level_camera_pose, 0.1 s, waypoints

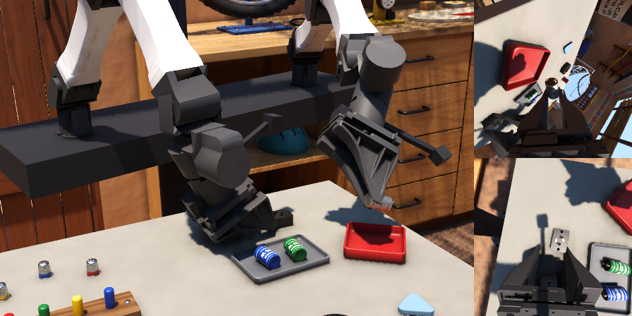R 32 413 841, 39 89 25, 48 4 -87, 48. L 182 348 759, -35 53 -78, 39 -68 -63, 20. Camera 428, -1 35 94, 100 3 0
R508603460539589525548504413048 L546587440465553422539432437020

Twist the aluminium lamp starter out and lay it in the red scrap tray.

R502591458541588523549501413048 L546596440466554423540434436010
